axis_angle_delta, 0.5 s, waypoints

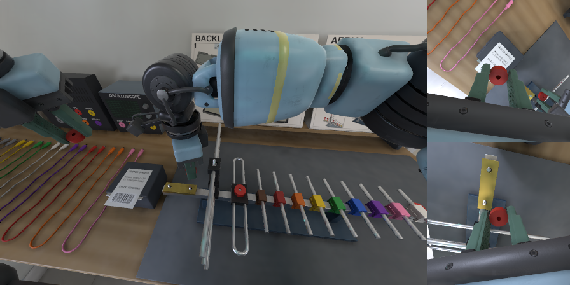R 424 88 142, -1 0 -100, 92 40 -1, 26. L 393 288 264, 31 3 -95, 50 -86 13, 27. Base. Camera 211 8 427, 74 8 -67, 10 -99 0

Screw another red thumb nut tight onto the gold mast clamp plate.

right position: 0.0 -0.1 -1.8; rotation: 0.23 -0.67 0.71 0.9; gripper: 0.0
left position: 0.0 0.0 0.0; gripper: 0.1
base: 0.0 0.0 0.0
